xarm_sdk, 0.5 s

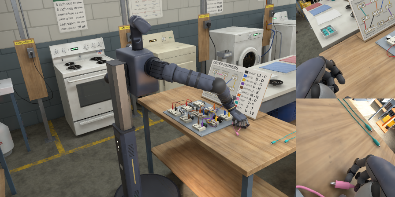R 536 -411 -9, -2 0 -100, 33 -94 0, 13, tips 18 27 107, 20 65 108, 6 45 65, -10 43 57, -23 42 52. L 321 433 271, -6 -34 -94, -98 17 0, 14, tips 17 -27 106, 17 -67 108, 7 -44 74, -10 -40 67, -21 -39 59. Base. Camera -650 -1454 865, 42 82 -38, 87 -48 -8
right.set_servo_cartesian([536.0, -411.0, -9.2, -179.9, 1.1, 19.3])
right.set_gripper_position(115)
right.move_thumb(18.4, 26.8, 107.1)
right.move_index(19.6, 64.8, 108.0)
right.move_middle(6.4, 44.7, 65.4)
right.move_ring(-10.5, 42.7, 57.1)
right.move_little(-22.6, 42.2, 52.3)
left.set_servo_cartesian([321.4, 432.9, 271.3, -179.9, -20.3, -100.1])
left.set_gripper_position(124)
left.move_thumb(17.3, -26.6, 106.3)
left.move_index(17.2, -67.3, 107.7)
left.move_middle(6.6, -43.9, 73.8)
left.move_ring(-9.9, -40.0, 66.7)
left.move_little(-21.0, -39.4, 59.4)
base.move(0.0, 0.0, 0.0)

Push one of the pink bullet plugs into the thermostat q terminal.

right.set_servo_cartesian([535.6, -411.1, -3.7, -179.9, 1.1, 19.3])
right.set_gripper_position(127)
right.move_thumb(17.8, 26.5, 106.1)
right.move_index(17.1, 67.4, 107.8)
right.move_middle(6.4, 43.9, 73.5)
right.move_ring(-10.4, 41.7, 64.2)
right.move_little(-21.5, 40.1, 58.4)
left.set_servo_cartesian([321.4, 433.1, 271.2, -179.9, -20.3, -100.1])
left.move_thumb(17.3, -26.5, 106.3)
left.move_index(17.2, -67.2, 107.6)
left.move_middle(6.6, -43.8, 73.5)
left.move_ring(-9.9, -40.1, 67.1)
left.move_little(-20.8, -39.5, 59.5)
